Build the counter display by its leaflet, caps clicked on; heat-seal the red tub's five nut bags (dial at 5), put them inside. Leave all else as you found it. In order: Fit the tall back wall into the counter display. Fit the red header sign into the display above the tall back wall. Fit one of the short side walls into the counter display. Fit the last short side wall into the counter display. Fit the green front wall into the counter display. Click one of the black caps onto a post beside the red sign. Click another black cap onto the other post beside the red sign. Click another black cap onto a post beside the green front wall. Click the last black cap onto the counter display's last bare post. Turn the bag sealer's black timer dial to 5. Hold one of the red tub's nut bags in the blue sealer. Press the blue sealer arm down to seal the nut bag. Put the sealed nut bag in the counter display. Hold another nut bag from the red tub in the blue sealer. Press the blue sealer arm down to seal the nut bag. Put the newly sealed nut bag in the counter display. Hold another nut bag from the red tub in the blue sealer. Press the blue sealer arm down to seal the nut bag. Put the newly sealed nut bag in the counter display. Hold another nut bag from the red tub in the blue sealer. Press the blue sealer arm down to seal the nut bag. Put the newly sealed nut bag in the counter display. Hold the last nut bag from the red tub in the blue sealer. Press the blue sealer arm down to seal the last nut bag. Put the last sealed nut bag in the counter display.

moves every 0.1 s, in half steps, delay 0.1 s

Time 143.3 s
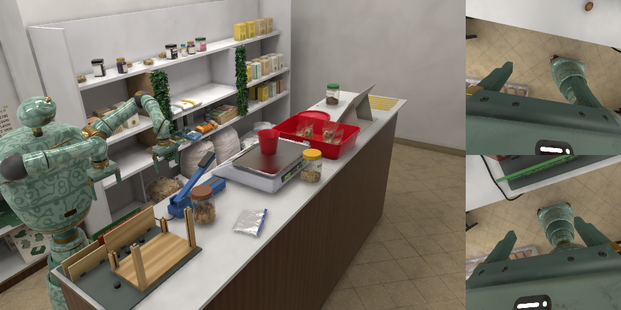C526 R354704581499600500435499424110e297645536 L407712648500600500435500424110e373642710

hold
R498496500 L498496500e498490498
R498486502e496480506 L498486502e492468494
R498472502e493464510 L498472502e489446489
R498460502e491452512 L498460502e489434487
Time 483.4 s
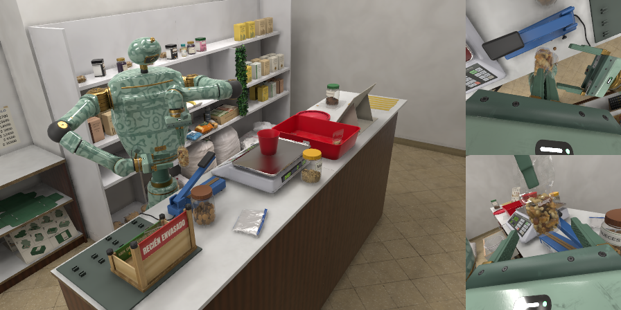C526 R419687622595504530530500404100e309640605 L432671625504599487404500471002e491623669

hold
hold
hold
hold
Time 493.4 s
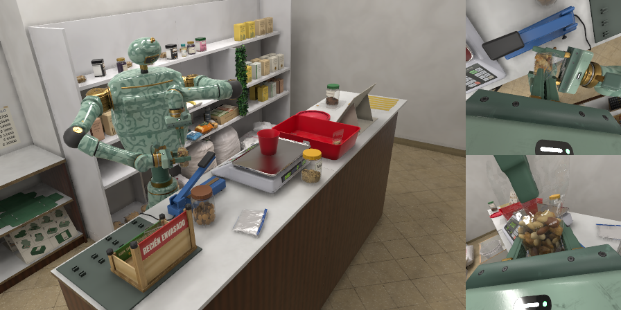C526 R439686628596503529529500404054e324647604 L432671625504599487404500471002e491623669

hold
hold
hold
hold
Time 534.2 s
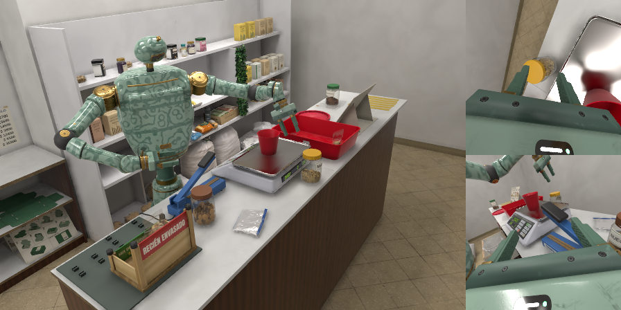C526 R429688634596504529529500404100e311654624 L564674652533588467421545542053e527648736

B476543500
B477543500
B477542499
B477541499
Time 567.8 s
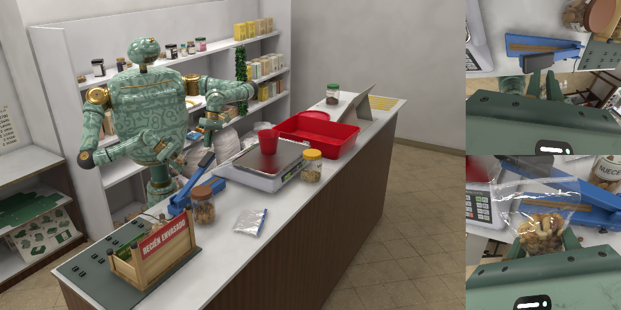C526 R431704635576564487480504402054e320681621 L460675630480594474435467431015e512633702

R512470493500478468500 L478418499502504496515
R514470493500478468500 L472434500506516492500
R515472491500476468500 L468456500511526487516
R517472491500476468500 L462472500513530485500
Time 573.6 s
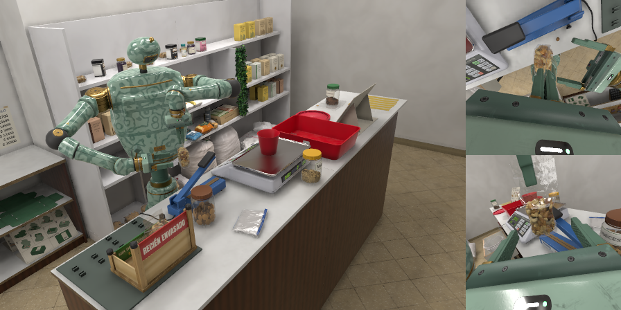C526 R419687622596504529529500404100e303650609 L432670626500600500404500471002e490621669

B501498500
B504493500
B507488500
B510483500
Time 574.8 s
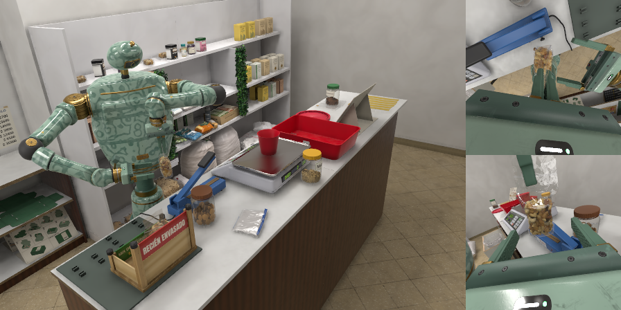C526 R398687595596504529529500404100e280650579 L411670599500600500404500471002e467621639

B529451500
B529451500
B529451500
B529451500
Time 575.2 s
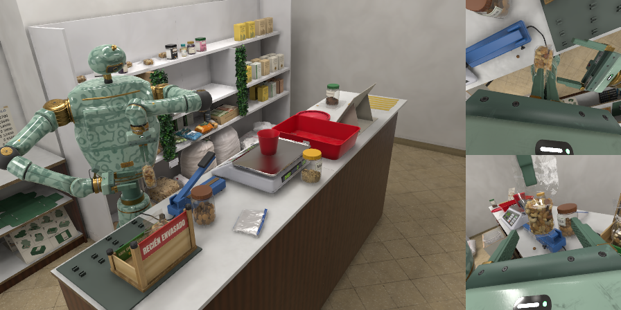C526 R384687576596504529529500404100e266650560 L396670580500600500404500471002e453621620

B528452500
B527454500
B525457500
B523460500
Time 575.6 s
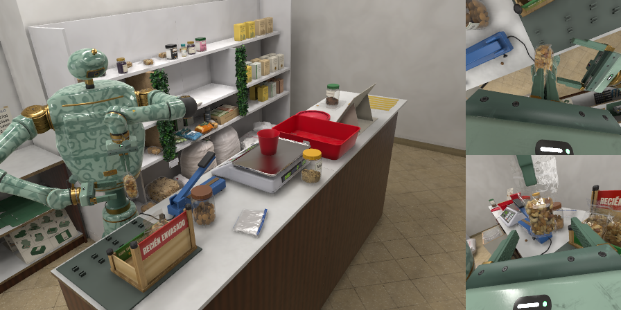C526 R370687558596503529529500404100e252650542 L382670562500600500404500471002e439621602

B521463500
B519468500
B517472500
B514477500
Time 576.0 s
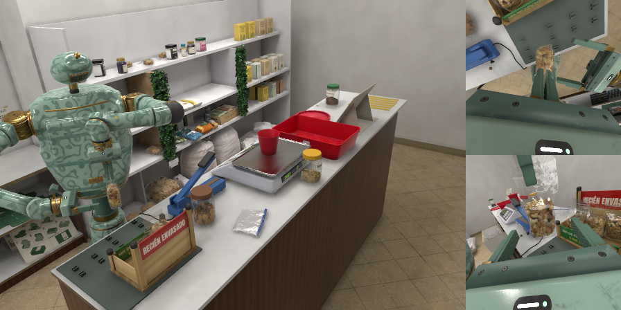C526 R359687544596503529529500404100e242650529 L372670548500600500404500471002e429621589

B510482501
B507488500
B504494500
hold
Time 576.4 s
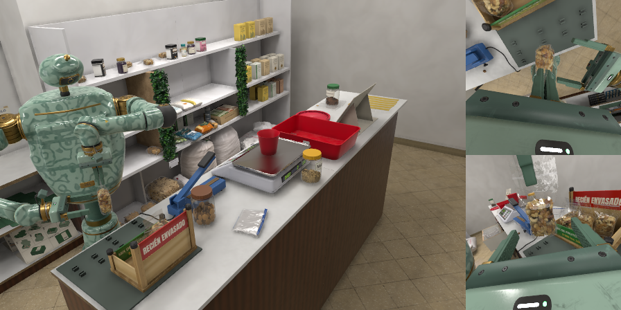C526 R354687538596503529529500404100e238650524 L367670542500600500404500471002e425621584

hold
hold
hold
R498500500
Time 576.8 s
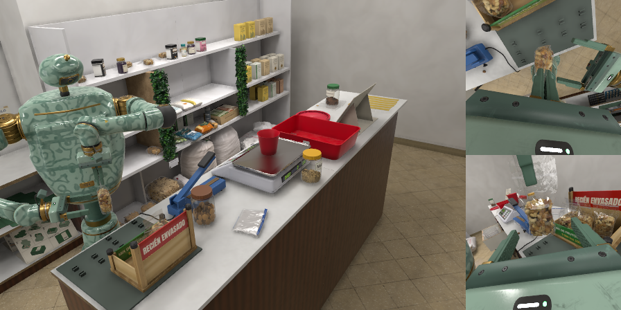C526 R355687538596504529529500404100e238650524 L367670542500600500404500470002e425621584

hold
hold
hold
hold
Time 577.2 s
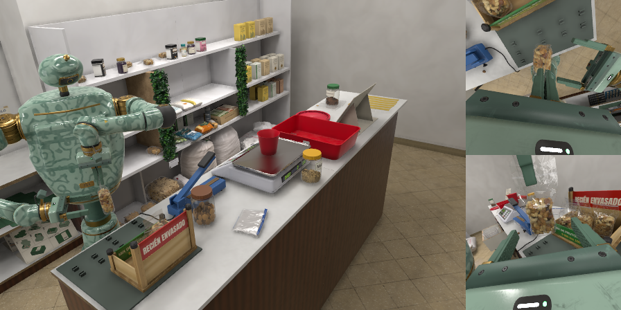C526 R355687538596504529529500404100e238650524 L367670542500600500404500470002e425621584

L511502491500510500500
L521506477500522500500
L532508468500530500500
L538508462498536500500
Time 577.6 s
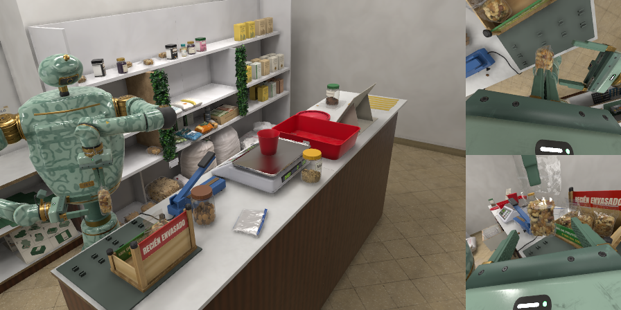C526 R355687538596504529529500404100e238650524 L370671539500600500402500481002e426624584

L540508460498538500500
L538510460498540500500
L538510458498540498500
L538510460500538498500e490530491
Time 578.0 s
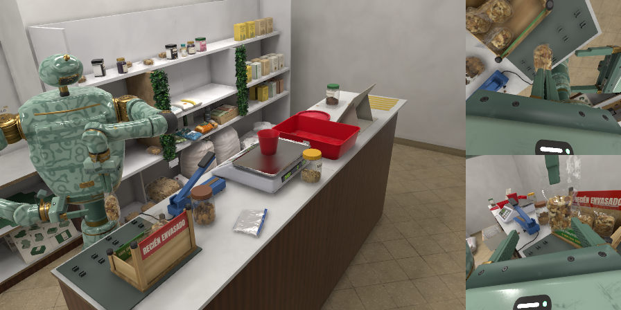C526 R355687538596504529529500404100e238650524 L379673530499600500400499509002e426630584

L536508462500538500500e488534491
L532508464498538500500e488528491
L530506464498538498500
L530508462498534498500
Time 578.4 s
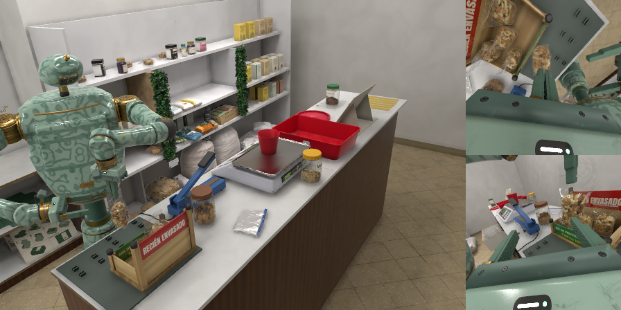C526 R355687538596504529529500404100e238650524 L386675522500600501407499536002e423636582

L535510452498532500500
L539514446498530500500
L533514450498526500500
L522510461498520498500
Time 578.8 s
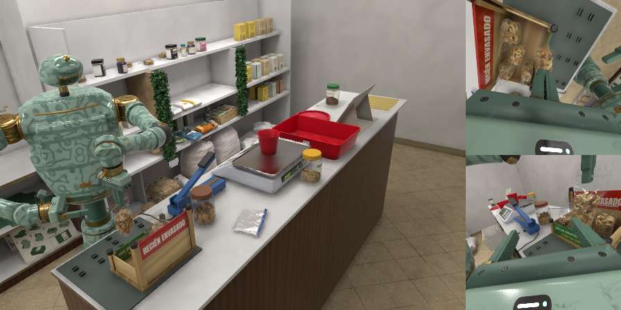C526 R355687538596504529529500404100e238650524 L394678512499600501417499556002e417639577

L511504479
L504500492498504498500
L500498500
hold
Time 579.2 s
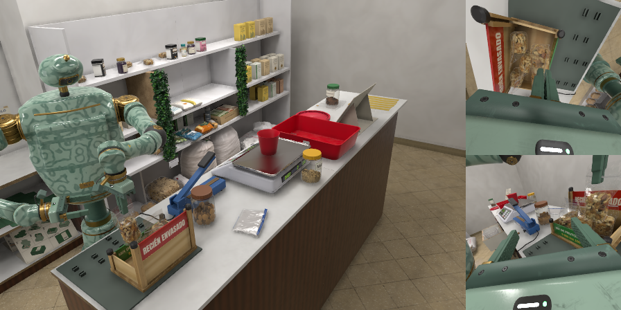C526 R355687538596504529529500404100e238650524 L397679508500600501421500562002e415640576

hold
hold
hold
hold
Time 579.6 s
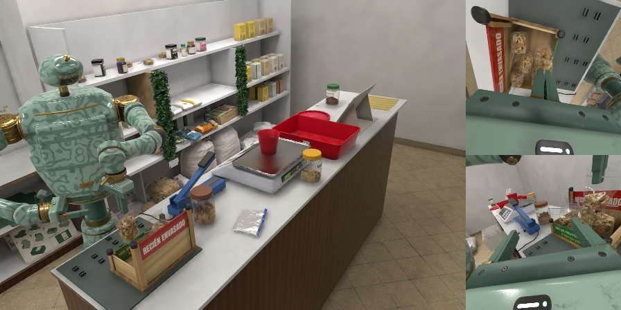C526 R355687538596504529529500404100e238650524 L397679508500600500421500562002e415640576

hold
hold
hold
hold
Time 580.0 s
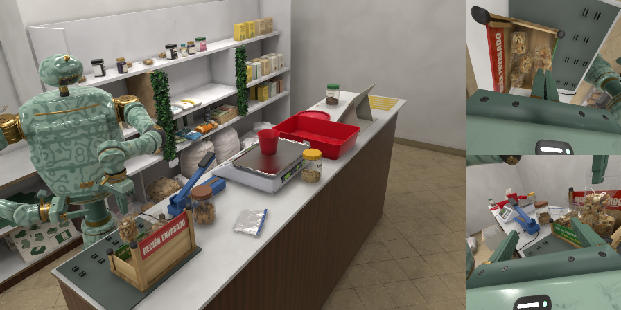C526 R355687538596504529529500404100e238650524 L397679508500600500421500562002e415640576

hold
hold
hold
hold
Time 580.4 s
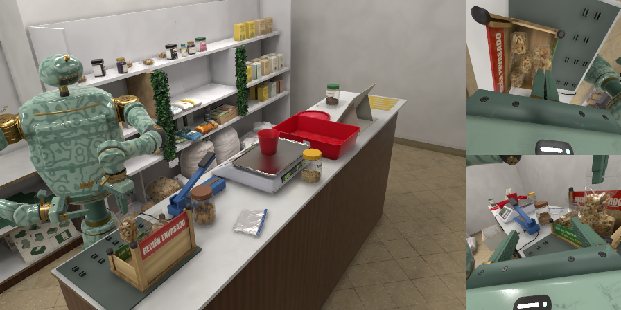C526 R355687538596504529529500404100e238650524 L397679508500600500421500562002e415640576

hold
hold
hold
hold
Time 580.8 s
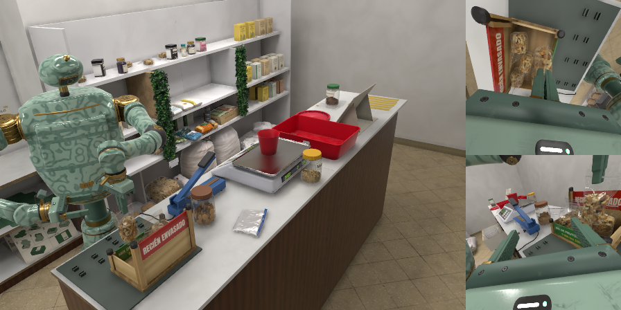C526 R355687538596504529529500404100e238650524 L397679508500600500421500562002e415640576

hold
hold
hold
hold
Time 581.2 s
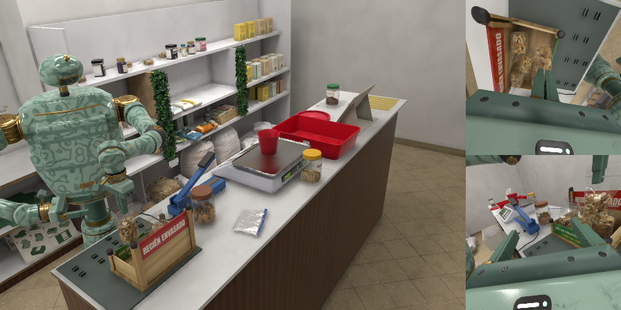C526 R355687538596504529529500404100e238650524 L397679508500600500421500562002e415640576

hold
hold
hold
hold
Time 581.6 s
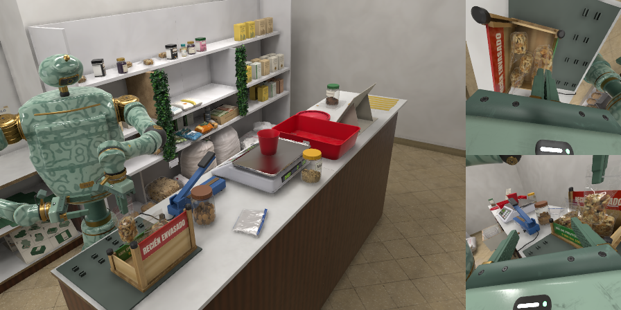C526 R355687538596504529529500404100e238650524 L397679508500600500421500562002e415640576

hold
hold
hold
hold
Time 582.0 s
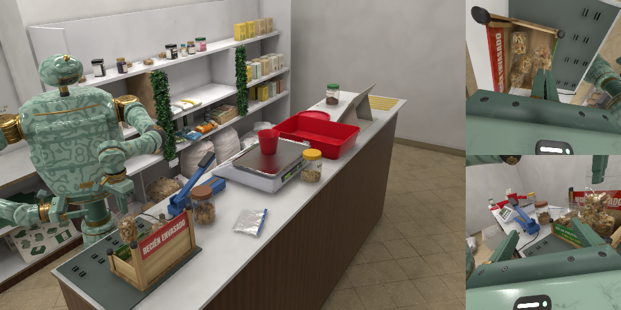C526 R355687538596504529529500404100e238650524 L397679508500600500421500562002e415640576

hold
hold
hold
hold
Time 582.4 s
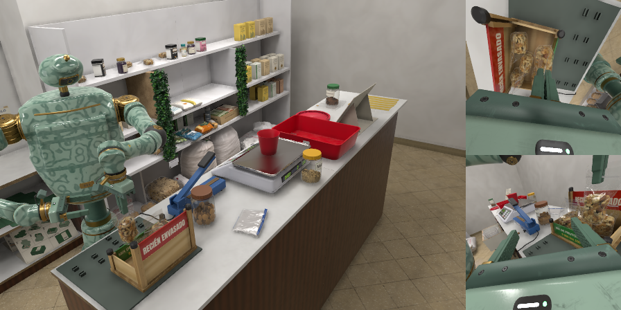C526 R355687538596504529529500404100e238650524 L397679508500600500421500562002e415640576

hold
hold
hold
hold
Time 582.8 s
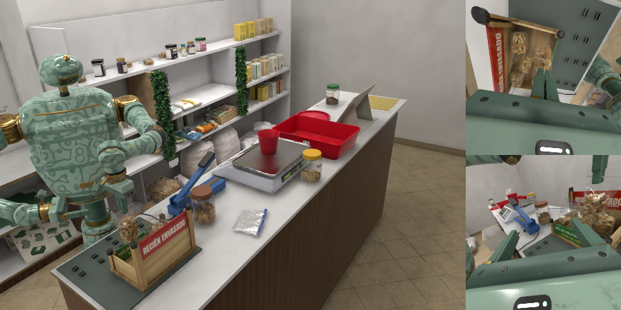C526 R355687538596504529529500404100e238650524 L397679508500600500421500562002e415640576

hold
hold
hold
hold
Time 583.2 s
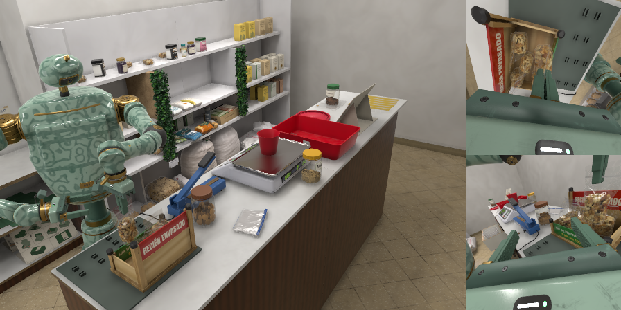C526 R355687538596504529529500404100e238650524 L397679508500600500421500562002e415640576

hold
hold
hold
hold
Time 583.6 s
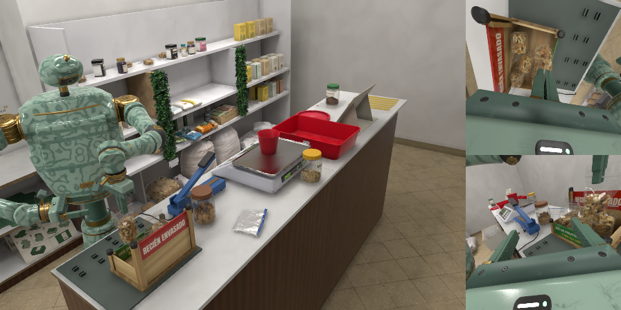C526 R355687538596504529529500404100e238650524 L397679508500600500421500562002e415640576

hold
hold
hold
hold
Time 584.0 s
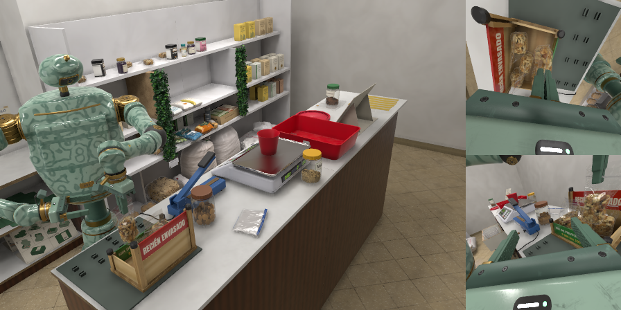C526 R355687538596504529529500404100e238650524 L397679508500600500421500562002e415640576

hold
hold
hold
hold
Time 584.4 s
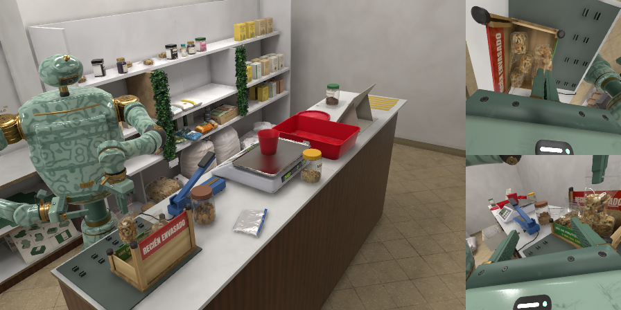C526 R355687538596504529529500404100e238650524 L397679508500600500421500562002e415640576

hold
hold
hold
hold
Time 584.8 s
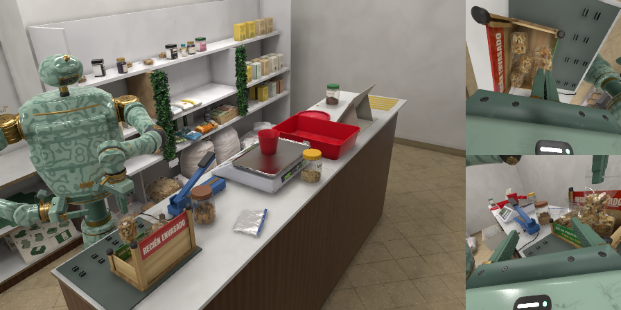C526 R355687538596504529529500404100e238650524 L397679508500600500421500562002e415640576

L500524494
L501552488
L501574488
L498578492
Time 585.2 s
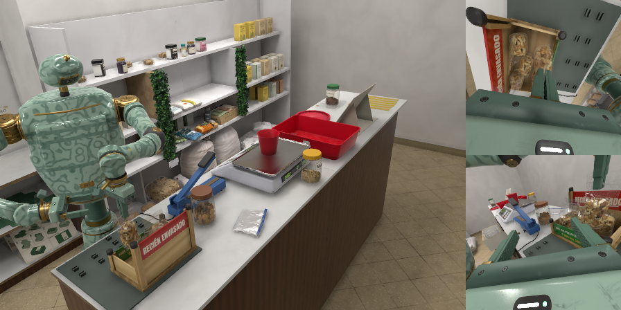C526 R355687538596504529529500404100e238650524 L397686506500600501421500562002e412645575

L496574498
L498564500
L498544500
L498530500
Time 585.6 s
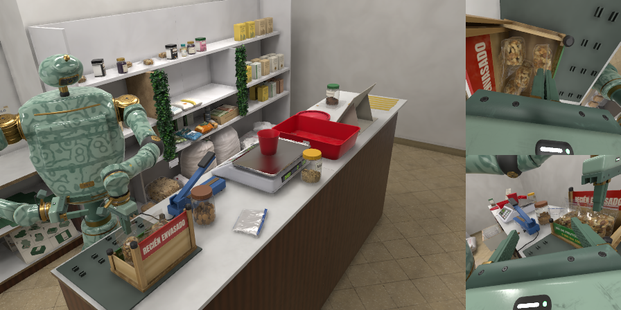C526 R355687538596504529529500404100e238650524 L397701506500600501421500562002e410652576

L500520502
L500518502
L500510502
hold
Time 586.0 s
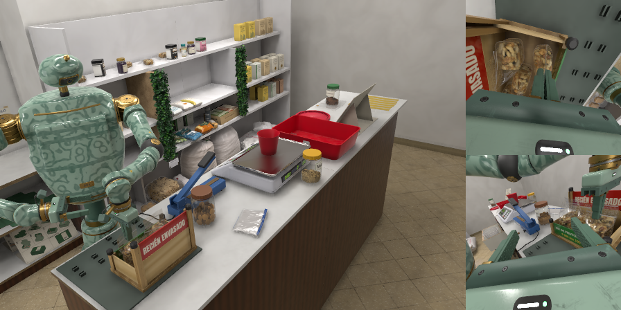C526 R355687538596504529529500404100e238650524 L397706506500600500421500562002e409654576

hold
L500500500
hold
hold
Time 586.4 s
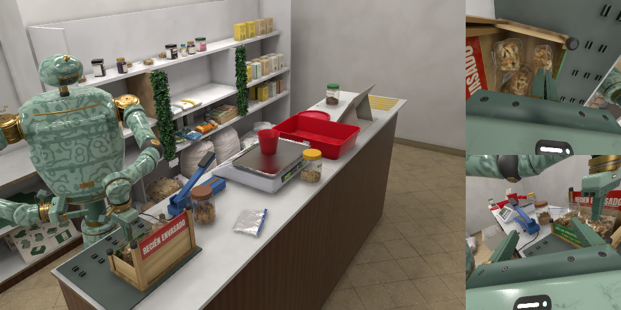C526 R355687538596504529529500404100e238650524 L396706506500600500421500562002e409654576

hold
L500498502498500502518
hold
L500500500500500500500
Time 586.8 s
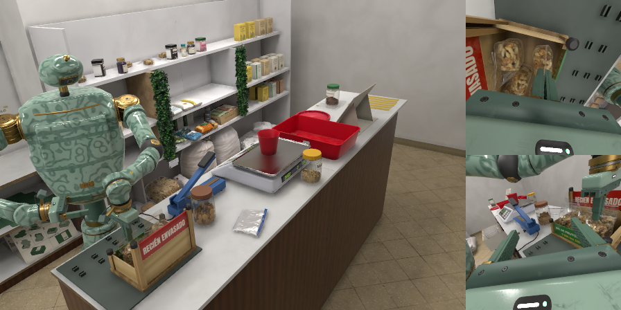C526 R355687538596504529529500404100e238650524 L396706506500600500421500562019e410654577

hold
L498484500
L500458502
L500434502
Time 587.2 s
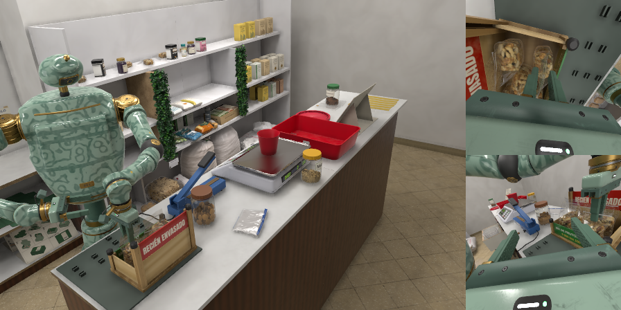C526 R355687538596504529529500404100e238650524 L396704505500600500421500562020e410652576

L500418502
L498408504
L494400508
L491404524500500500512
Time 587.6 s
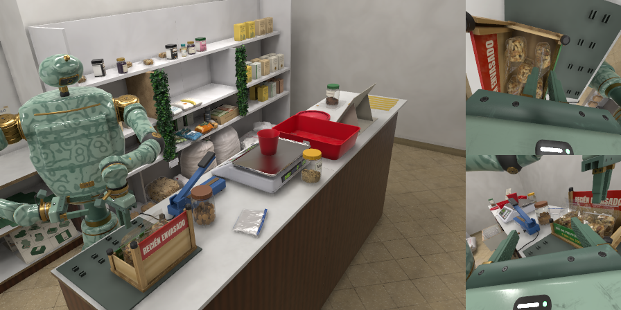C526 R355687538596503529529500404100e238650524 L396684506500600499421500562020e413643575

L489414547
L492436572502500500529
L495460592
L497482592502500500509e563488554
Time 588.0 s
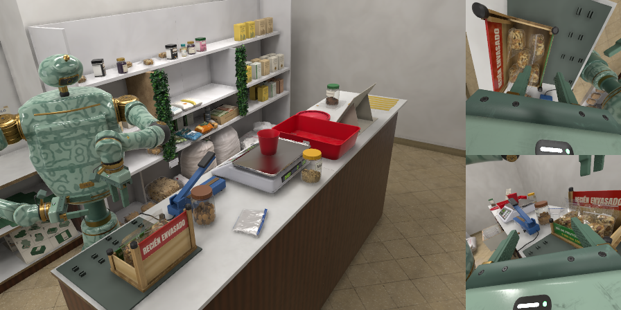C526 R355687538596503529529500404100e238650524 L394670517500600499421501562050e424635582

L498492576e546496543
L497496548
L499498522
hold
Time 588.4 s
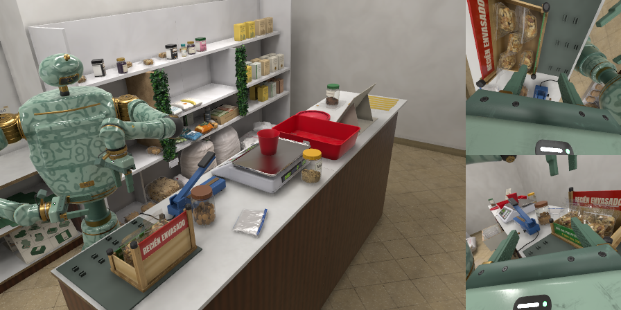C526 R355687538596504529529500404100e238650524 L393668530501600499421501562060e431634589

hold
hold
hold
hold
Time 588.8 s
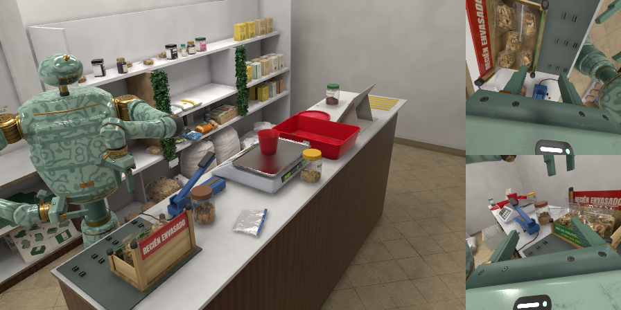C526 R355687538596504529529500404100e238649524 L394668530500600499421501562060e431634589

hold
hold
hold
hold
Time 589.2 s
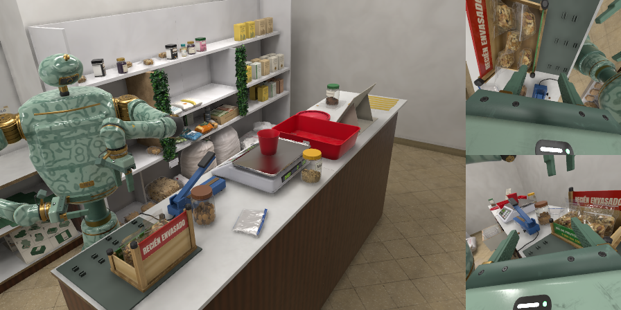C526 R355687538596504529529500404100e238649524 L393668530500600500421500562060e431634589

hold
hold
hold
hold
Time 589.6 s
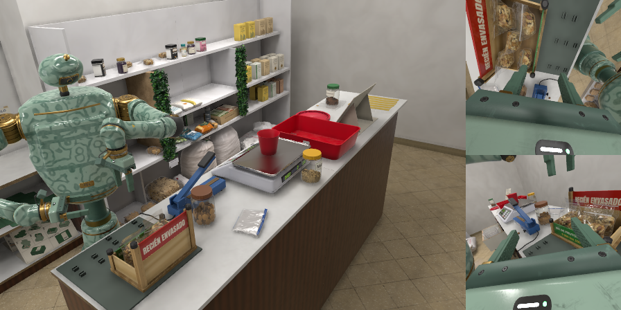C526 R355687538596504529529500404100e238649524 L393668530500600500421500562060e431634589

done
